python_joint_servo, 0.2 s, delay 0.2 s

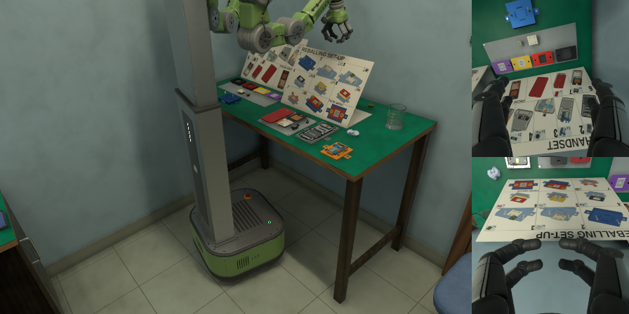R joints -14 -3 77 50 116 152 27, 547 -83 1128, 15 3 -99, -22 97 0, 24, tips 18 -20 130, 18 20 131, -18 20 131, -18 -20 131. L joints 41 -34 93 59 105 165 -26, 355 429 1086, 0 0 -100, 1 100 0, 126, tips 18 74 147, 18 -74 147, -18 -74 147, -18 74 147. Torso joints 834. Base. Camera -528 -1352 1585, 32 78 -54, 90 -43 -8
right.servo_j([-0.241, -0.050, 1.339, 0.866, 2.023, 2.657, 0.471])
right.gripper.move(0.024)
right.move_thumb(0.018, -0.020, 0.130)
right.move_index(0.018, 0.020, 0.131)
right.move_middle(-0.018, 0.020, 0.131)
right.move_ring(-0.018, -0.020, 0.131)
left.servo_j([0.707, -0.590, 1.626, 1.033, 1.834, 2.880, -0.454])
left.gripper.move(0.126)
left.move_thumb(0.018, 0.074, 0.147)
left.move_index(0.018, -0.074, 0.147)
left.move_middle(-0.018, -0.074, 0.147)
left.move_ring(-0.018, 0.074, 0.147)
torso.move(0.834)
base.move(0.000, 0.000, 0.000)

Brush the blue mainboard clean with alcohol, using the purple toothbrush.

right.servo_j([-0.241, -0.060, 1.348, 0.871, 2.021, 2.660, 0.468])
right.move_index(0.018, 0.020, 0.130)
right.move_middle(-0.018, 0.020, 0.130)
right.move_ring(-0.018, -0.021, 0.130)
left.servo_j([0.710, -0.601, 1.631, 1.039, 1.834, 2.881, -0.457])
base.move(0.070, 0.031, -0.008)
